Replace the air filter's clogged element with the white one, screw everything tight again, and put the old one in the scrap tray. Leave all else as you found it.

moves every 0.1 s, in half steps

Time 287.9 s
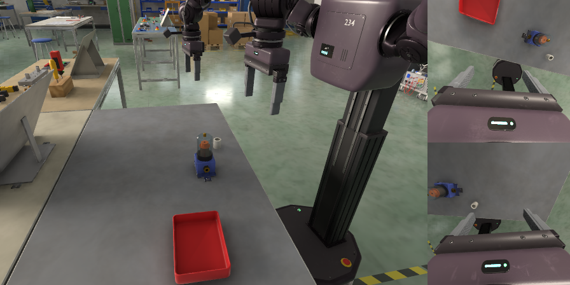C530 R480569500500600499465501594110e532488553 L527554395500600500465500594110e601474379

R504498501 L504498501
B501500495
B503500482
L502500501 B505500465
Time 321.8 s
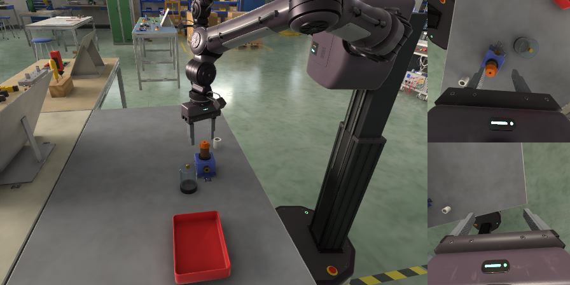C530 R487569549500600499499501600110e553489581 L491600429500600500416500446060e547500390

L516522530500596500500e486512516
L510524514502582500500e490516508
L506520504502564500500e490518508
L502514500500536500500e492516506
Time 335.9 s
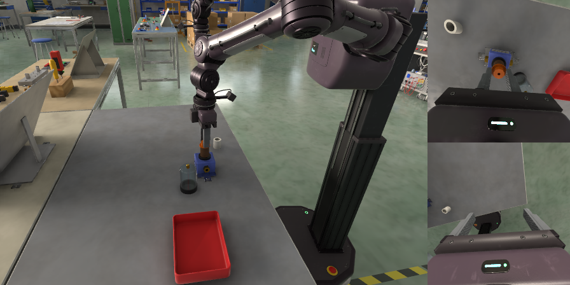C530 R486569549500600499499501600110e553489581 L494606435500600500515500401031e545503392

L502498500502618500500
L504500498500618500500e496504504
L502498500500618502500e496506504
L504500500500616500500e496504506
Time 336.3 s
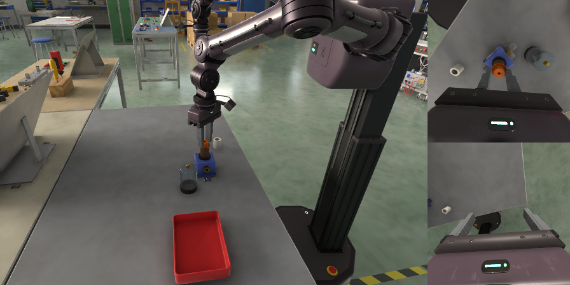C530 R486569549500600499499501600110e553488581 L494606435500600500432500426031e545503392

L502498498500618500500e496504506
L502498500500618500500
L504498500500618500500e494504508
L502498500500610500500
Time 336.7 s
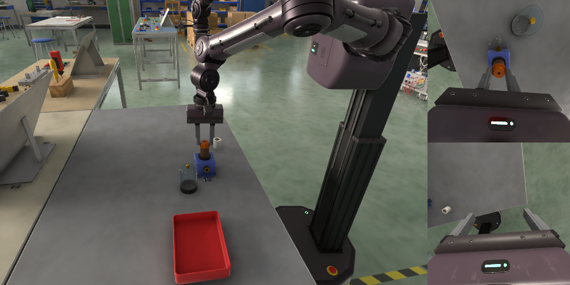C530 R486569549500600499499501600110e553488581 L494606435500600500400500507031e545503392

L502500498500568500500
hold
hold
hold
L504498498500500500485
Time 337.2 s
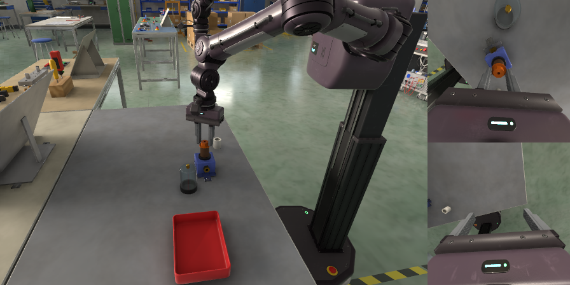C530 R486569549500600499499501600110e553488581 L494606435500600500407500536031e545502392

hold
hold
L502498500
hold
hold
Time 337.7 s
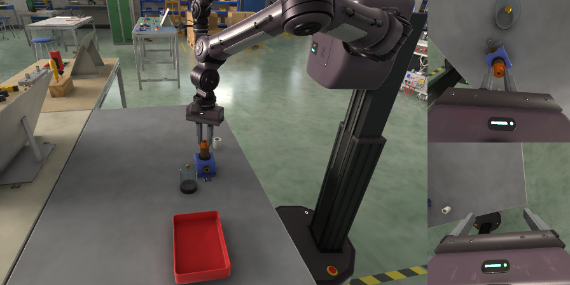C530 R486569549500600499499501600110e553488581 L494606435500600500407500536023e545502392

L504496500500474500500
L504494500500430500500
L504492500500400500490
L504492500500390500500
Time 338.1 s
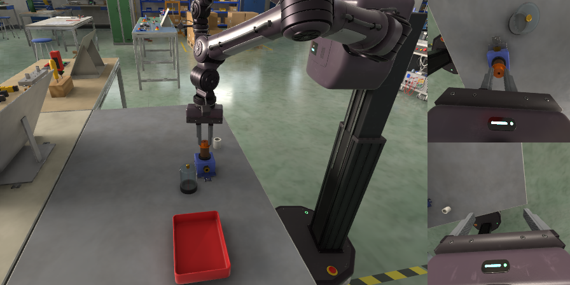C530 R486569549500600499499501600110e554488581 L494606435500600500400500503023e545505391

L504492500500388500500
L504492500500388500500
L504492500500388500500
L504492500500390500500e498504502
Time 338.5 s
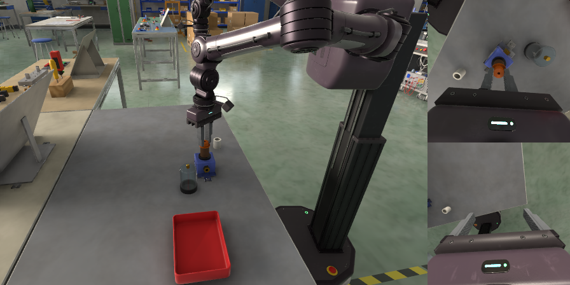C530 R486569549500600499499501600110e554488581 L493606435500600500440500420022e546511388

L504492500500390502500e496500506
L504492500500388502500e496502506
L504492500500388500500e494498510
L504492500500390500500e494498510
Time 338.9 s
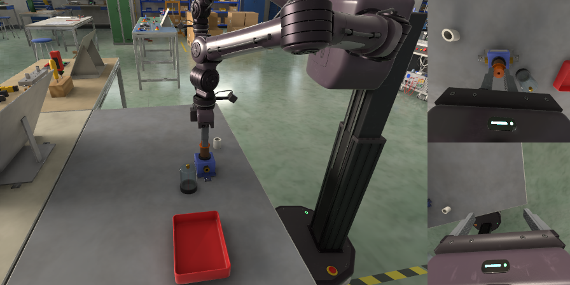C530 R486569549500600499499501600110e554488582 L493606435500600500521500402022e546510388

L504492502500390500500e494498510
L504492502500388500500e496504506
L504492502500388500500e496502506
L504492502500388500500e496500506
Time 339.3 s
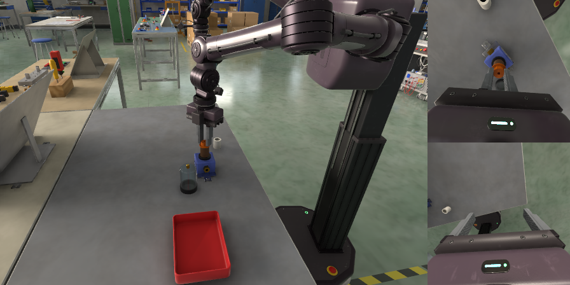C530 R486569549500600499499501600110e554488581 L493606435500600500587500451022e546511388

L504492502500390500500e494496510
L504492502500390500500e496502506
L504492502500388500500e496496508
L504492502500388500500e496500506
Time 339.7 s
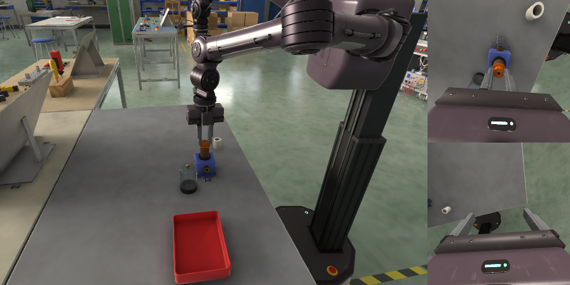C530 R486569549500600500499500600110e554489581 L494606435500600500594500533022e546510388

L504492502500390500500e496500506
L504492500500390500500e496500506
L502492502500388500500e496500506
L502492500500388500500e496500506
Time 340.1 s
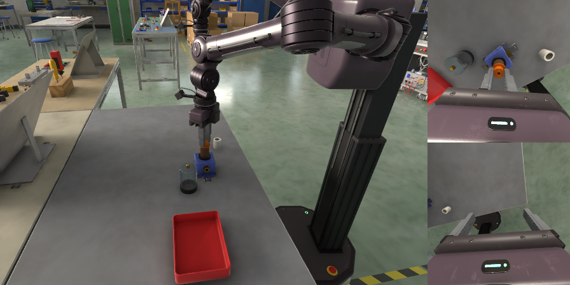C530 R486569549500600499499501600110e554488581 L494606435500600500538500592022e546510388

L502492500500388500500e496510504
L502492500500388500500e496518502
L502492500500414500500e498514500
L502492500500460500500
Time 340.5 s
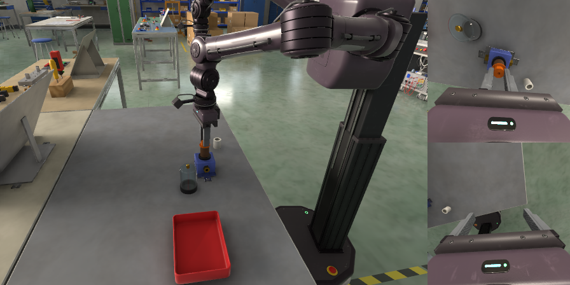C530 R486569549500600499499501600110e554488581 L494606435500600500463500593022e546513388

L502492500500490500500
hold
hold
L502494500500502500510
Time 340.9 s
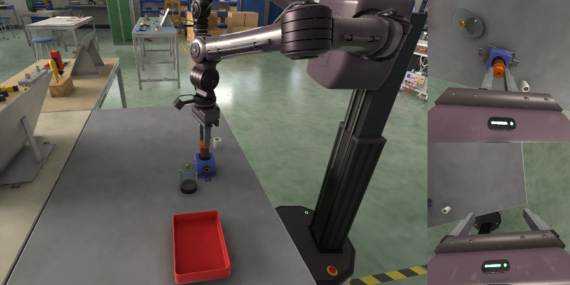C530 R486569549500600499499501600110e554488581 L494606435500600500459500591022e546513388

L502494500500504500509
L502496500
L502498500500504500500
L506502500500514500500
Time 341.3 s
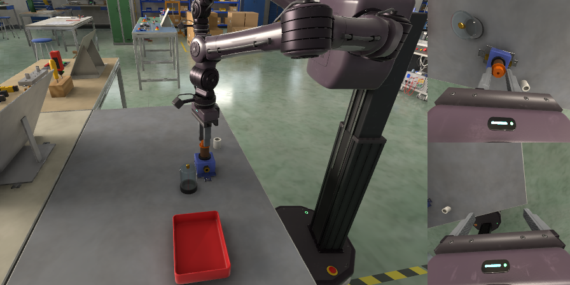C530 R487569549500600499499501600110e553488581 L493606435500600500462500593031e546513388

L506502500500532500500
L504500498500566500500
L502500498500600500500e494480514
L502500500500616500500
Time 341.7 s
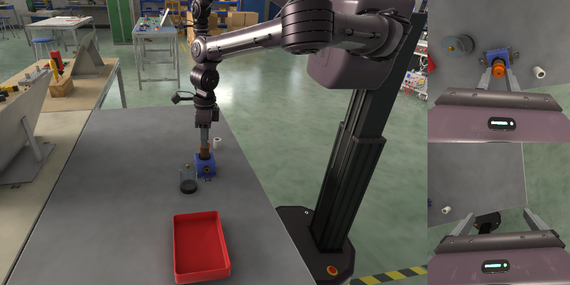C530 R486569549500600499499501600110e553488581 L493606435500600500519500598031e546511388

L504498500500618500500
L504498500500618500500e496478514
L502498500500618500500
L502498500500618500500e496474518
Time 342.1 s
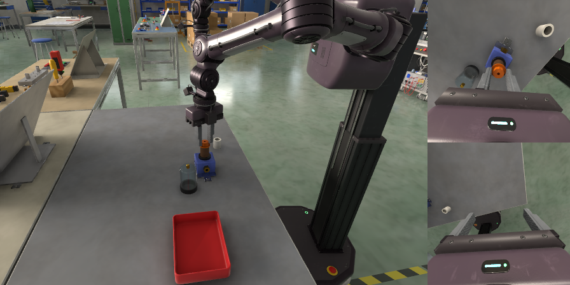C530 R486569549500600499499501600110e553488581 L494606435500600500589500546031e545506391

L504498498500616500500e498484510
L504498498500616502500
L502498500500618502500e496502506
L502498500500618500500
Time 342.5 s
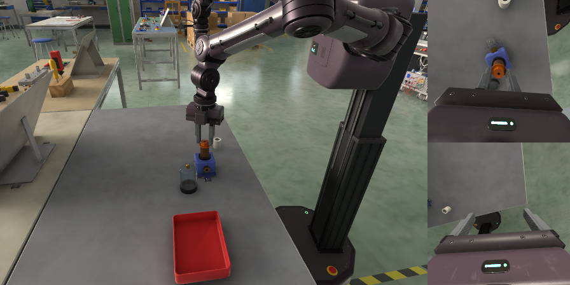C530 R486569549500600499499501600110e553488581 L494606435500600500595500470031e545503391

L502500498500618500500e496506504
L502498500500618500500e494508506
L504500500500618500500e496502506
L502498498500618500500e496506504
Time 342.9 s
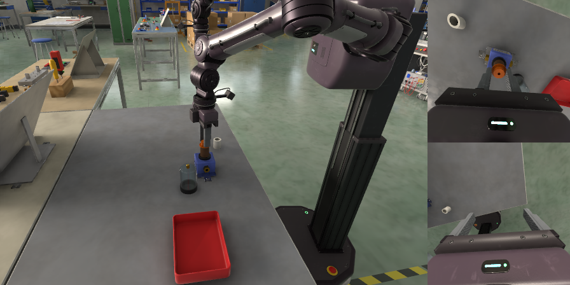C530 R486569549500600499499501600110e553488581 L494606435500600500525500403031e545503392

L502498498500618500500
L502498498500616500500e496502506
L502498500500618500500
L504500500500618500500e496506504
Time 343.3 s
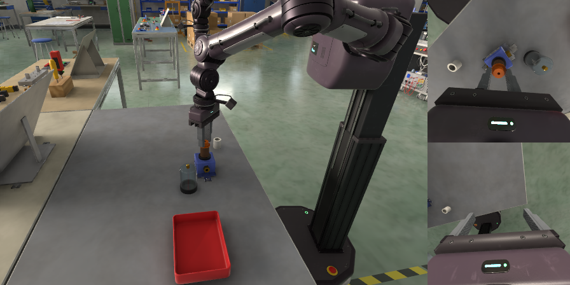C530 R486569549500600499499501600110e553488581 L494606435500600500450500414031e545502392

L504498500502618500500e498508500
L504498498502618500500e496502506
L502498498500618500500e496502506
L502498500500618500500
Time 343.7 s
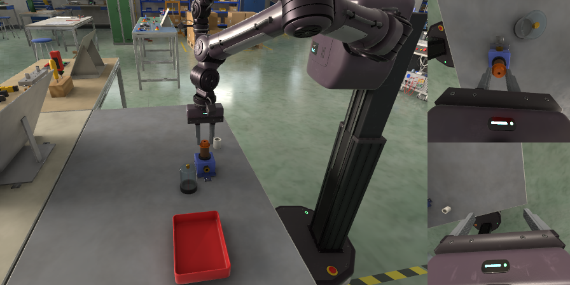C530 R486569549500600499499501600110e553488581 L494606435500600500400500497031e545503392

L502500500500608500500
L502498502500568500500
L502498500500524500500
hold
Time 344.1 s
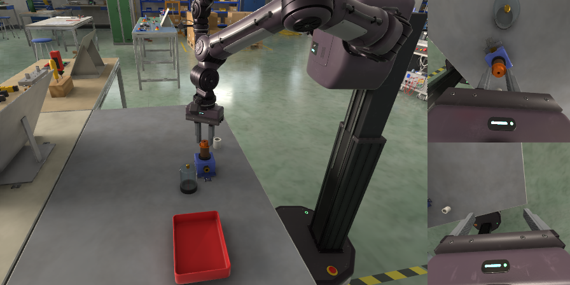C530 R486569549500600499499501600110e553488581 L493606435500600500407500538031e545500394

hold
L504498498500500500485
hold
hold
hold
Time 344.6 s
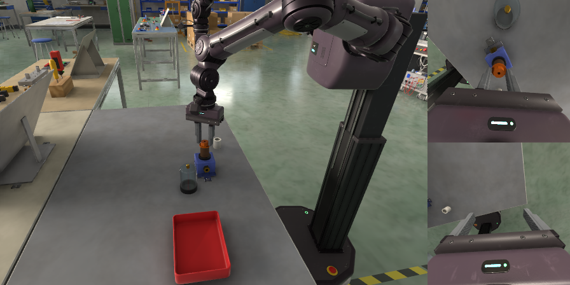C530 R486569549500600499499501600110e553488581 L494606435500600500407501538030e545500393

hold
hold
hold
hold
L502498500500474500490
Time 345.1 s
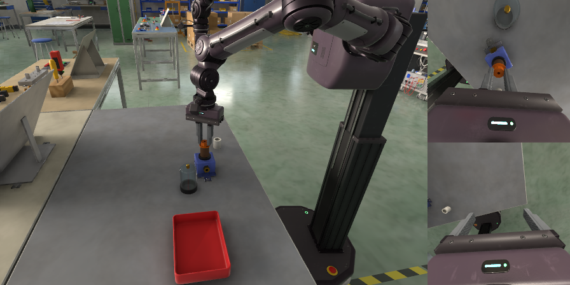C530 R486569549500600499499501600110e553488581 L494606435500600500406500535023e545500393

L502494500500428500500
L504492500500398500500
L504492500500390500500
L504492500500390502500
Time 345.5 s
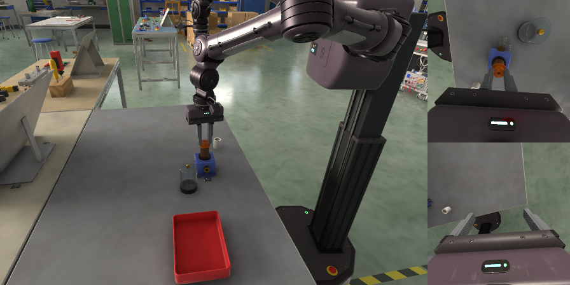C530 R486569549500600499499501600110e554488581 L493606435500600500408500462022e545505391

L504492500500388502500
L504492500500388500500
L504492500500388500500
L504492500500388500500e496508504
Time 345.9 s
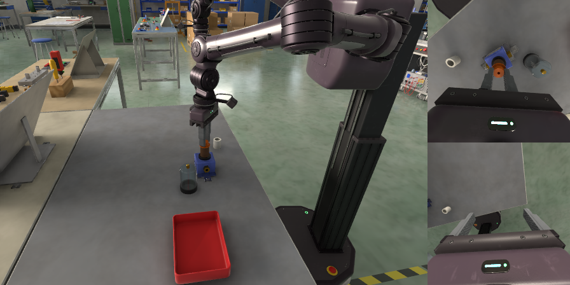C530 R486569549500600499499501600110e554488581 L493606435500600500468500405022e546511388

L504492500500390500500e496494508
L504492500500390500500e496496508
L504492500500388500500e496500506
L504492502500388500500e494504508
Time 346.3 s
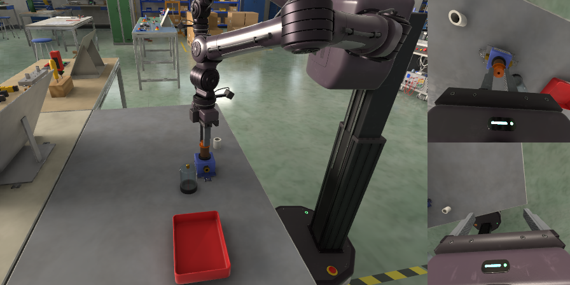C530 R486569549500600499499501600110e554488581 L493606435500600500550500413022e546510388

L504492502500388500500e496500506
L504492502500388500500e496500506
L504492502500388500500e494498510
L504492502500388500500e496502506
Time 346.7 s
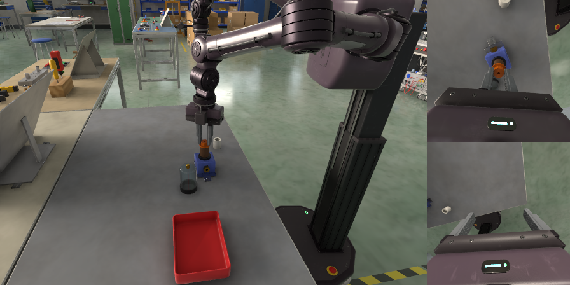C530 R486569549500600499499501600110e554488581 L493606435500600500598500481022e546510388

L504492502500390500500e494498510
L504492502500390500500e496500506
L504492502500388500500e496494508
L504492502500388500500e496502506
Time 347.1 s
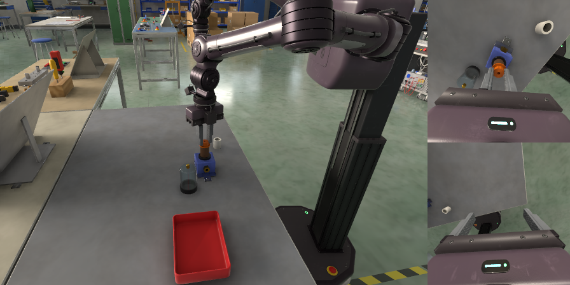C530 R486569549500600500499500600110e554488581 L494606435500600500580500561022e546510388

L502492502500388500500e494498510
L502492502500388500500e496500506
L502492502500388500500e496500506
L502492500500388500500e496502506
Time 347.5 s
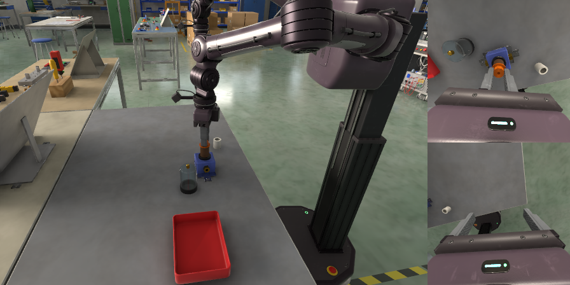C530 R486569549500600499499501600110e554488581 L494606435500600500507500600022e546510389

L502492500500388500500e496510504
L502492500500414500500e498512500
L502492500500458502500
hold
